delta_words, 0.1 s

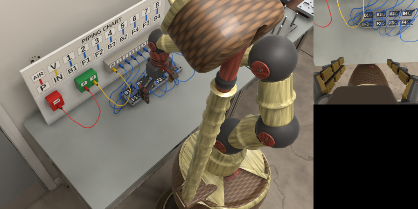R 30 1012 759, 0 100 0, 72 0 69, 132. Base. Camera 1287, 2 83 56, 100 -2 0

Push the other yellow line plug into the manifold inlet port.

done
